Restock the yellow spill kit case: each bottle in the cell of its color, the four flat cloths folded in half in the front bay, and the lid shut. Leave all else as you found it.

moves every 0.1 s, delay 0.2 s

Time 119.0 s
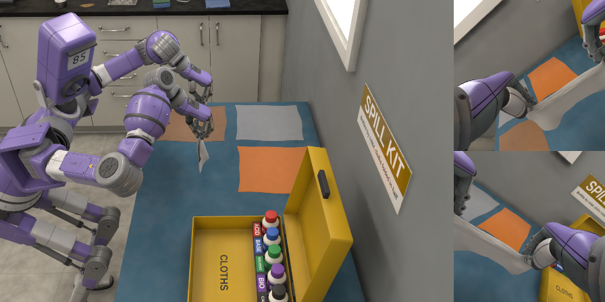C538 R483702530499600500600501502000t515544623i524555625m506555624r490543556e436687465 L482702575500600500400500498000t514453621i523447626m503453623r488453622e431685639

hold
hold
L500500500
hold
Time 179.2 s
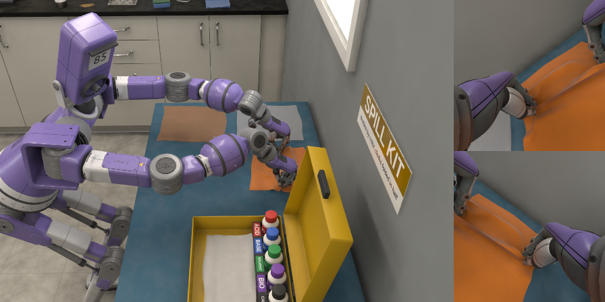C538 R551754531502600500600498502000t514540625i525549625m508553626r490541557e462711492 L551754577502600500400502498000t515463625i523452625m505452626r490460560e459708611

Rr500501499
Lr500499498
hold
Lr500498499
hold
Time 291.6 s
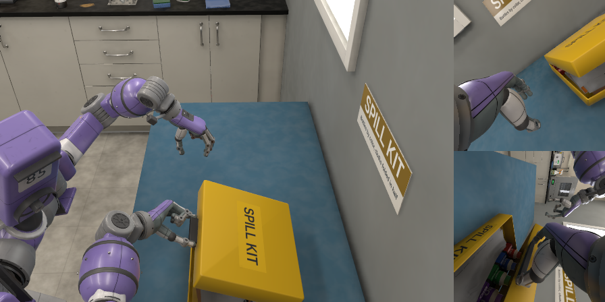C538 R482714442585553502497501600051t516502624i515591625m506545562r490543556e446686343 L480707515500600500400500498056t515489624i523418626m506417625r490460566e403697553

R496521500499500503500
R497520499500500503500
R497521500500500503500
R498522500500501503500
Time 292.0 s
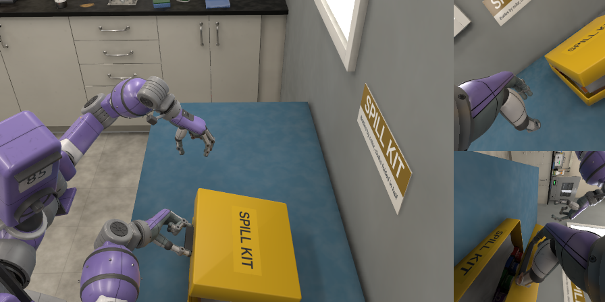C538 R479722442582556502497501600051t516502624i515591625m506545562r490543556e447690343 L480707515500600500400500498056t515489624i523418626m506417625r490460566e403697553

R499519500
R500517499500500502500
R501513499500500502500
R501510499t499526498
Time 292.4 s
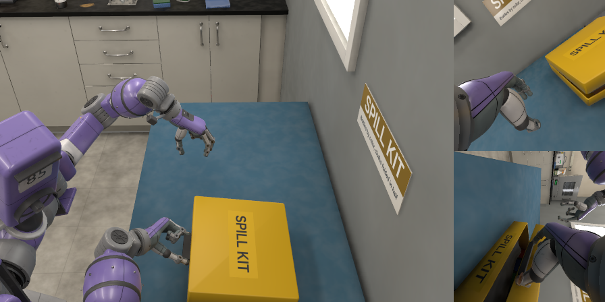C538 R477730442581559502497500600051t516502624i515591625m506545562r490543556e449696343 L480707515500600500400500498056t515489624i523418626m506417625r490460566e403697553

R502505500
hold
hold
hold
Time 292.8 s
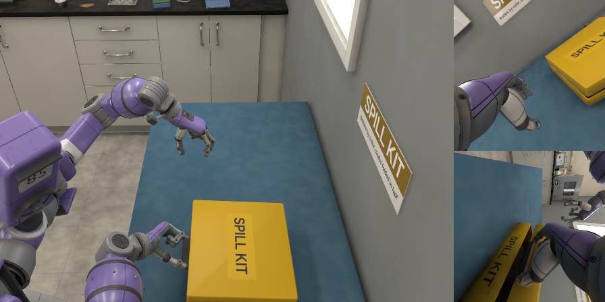C538 R477734442580560502497500600051t516503624i515591625m506545562r490543556e449699343 L480707515500600500400500498056t515489624i523418626m506417625r490460566e403697553

R504502500
R505504500
R505504500
R505504500t498526498i502475499
R501501500
hold
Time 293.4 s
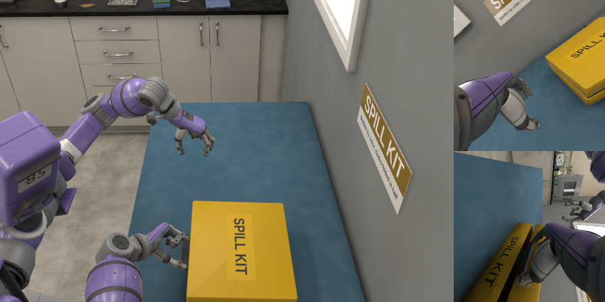C538 R477735442580561502497500600051t516502624i515591625m506545562r490543556e449699343 L479707515500600500400500498056t515489624i523418626m506417625r490460566e403697553

hold
hold
hold
hold
hold
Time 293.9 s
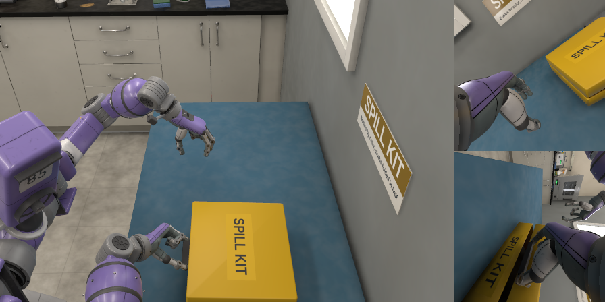C538 R477735442580560502498500600051t516502624i516591626m506545562r490543556e449700343 L480707515500600500400500498056t515489624i523418626m506417625r490460566e403697553

R502500500
R503501501
R503502501499500501500
R503503501
R503503500
R503504500
R503504500t497526498i502476499
R503504500
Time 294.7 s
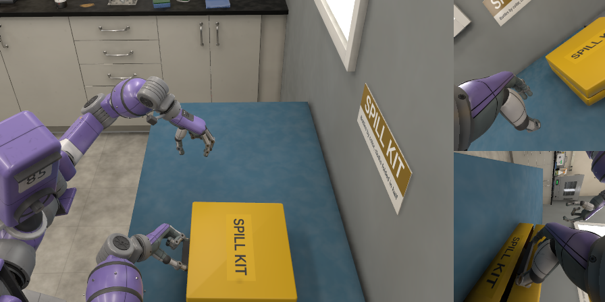C538 R477736442579561502497500600051t516502624i516591626m506545562r490543556e449700343 L480707515500600500400500498056t515489624i523418626m506417625r490460566e403697553

R503504500500500501500
R503504500
R503504500
R503504500
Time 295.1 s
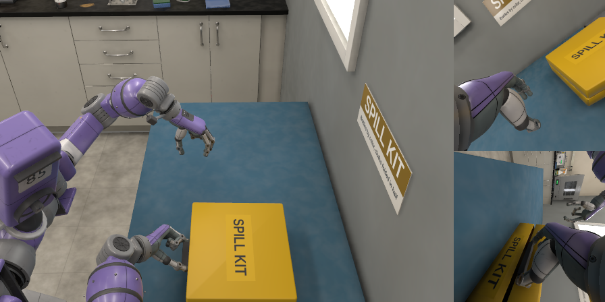C538 R477737442579561502498500600051t516502624i516591626m506545562r490543556e449701343 L480707515500600500400500498056t515489624i523418626m506417625r490460566e403697553

R503505500
R503505500
R503505500
R503504500
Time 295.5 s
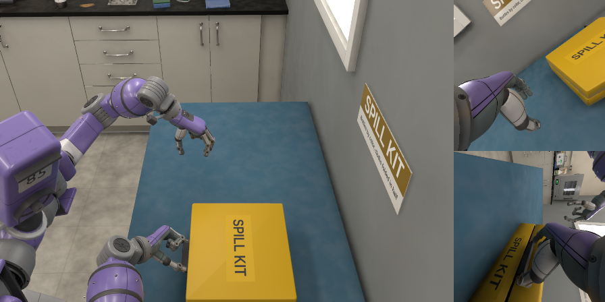C538 R477737442579562502498500600051t516502624i516591626m506545562r490543556e449702343 L480707515500600500400500498056t515489624i523418626m506417625r490460566e403697553

R503504500
R503504500
R504504500
R504504500
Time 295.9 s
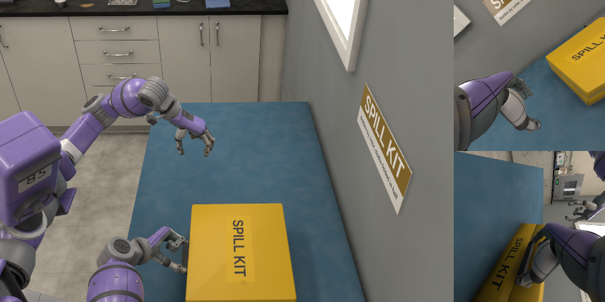C538 R477738442579561502498500600051t515502624i516591626m506545562r490543556e449703343 L480707515500600500400500498056t515489624i523418626m506417625r490460566e403697553

hold
R502500500
hold
hold
hold
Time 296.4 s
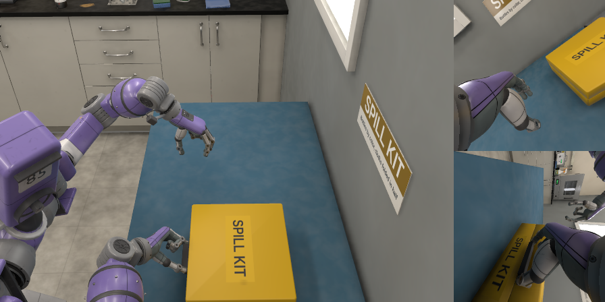C538 R477738442579562502498500600051t515502624i516591626m506545562r490543556e449703343 L480707515500600500400500498056t515489624i523418626m506417625r490460566e403697553

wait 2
R500500500500500500500
hold
Rt499526499i501476499
hold
Rt500516500i501485500 Lt500504500i500496500m500496500
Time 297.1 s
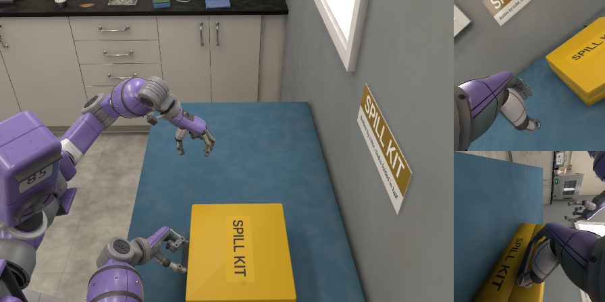C538 R477738442579562502498499600051t515502624i516591626m506545562r490543556e449703343 L480707515500600500400500498056t515489624i523418626m506417625r490460566e403697553

Rt500503500i501498500 Lt500510500i500490500m500491500
Rt500499500i501501500 Lt500515500i500485500m500486500
Rt500498500i500501500 Lt500517499i500486500m500483500
Rt500498500i500501500 Lt500515499i500486499m500484500
Rt500498500i500502501 Lm500490500
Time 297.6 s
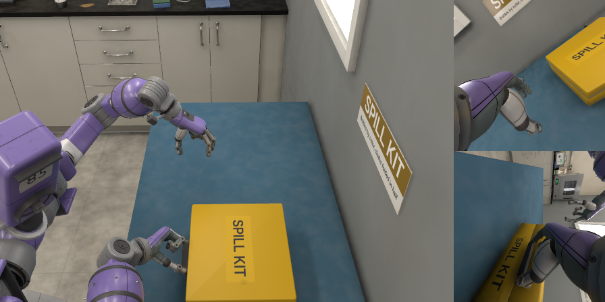C538 R477738442579562502498499600053t515501624i516593625m506545562r490543556e449703343 L480707515500600500400500498073t515497625i523408626m506409626r490460566e403697553

Rt500493500i500507500m500499503r500499503 Li500495499
Rt500489499i500511498m500498507r500498506
Rt500490499m500499509r500497507
Rm500499507r500498506
